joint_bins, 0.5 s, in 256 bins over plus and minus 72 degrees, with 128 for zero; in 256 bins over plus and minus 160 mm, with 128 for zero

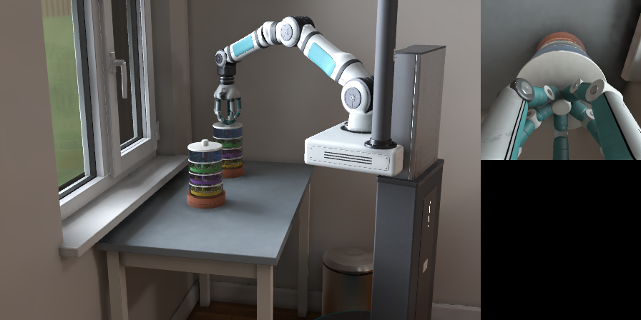R joints 18 52 60 0 68 14, 720 -217 226, 0 0 -100, 85 -53 0, 17, tips 0 -17 145, 16 -5 145, 10 13 145, -10 13 145, -16 -5 145. Torso joints 662. Base. Camera -601 1783 713, 51 -82 -26, -85 -53 -1

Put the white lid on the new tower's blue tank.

128 128 128 128 128 128 52 128 107 136 154 120 141 144 150 140 111 150 141 102 119 140 128 128 128 128
